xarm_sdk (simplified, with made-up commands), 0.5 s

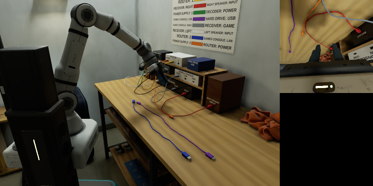R 291 -498 151, -24 -53 -81, 91 -42 1, 34. Base. Camera -763 -423 491, 93 6 -36, 5 -100 -3
arm.set_servo_cartesian([291.5, -497.9, 151.0, 179.4, 35.4, 64.8])
arm.set_gripper_position(261)
base.move(0.0, 0.0, 0.0)

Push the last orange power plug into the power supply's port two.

arm.set_servo_cartesian([182.5, -511.4, 94.3, 179.8, 34.9, 46.2])
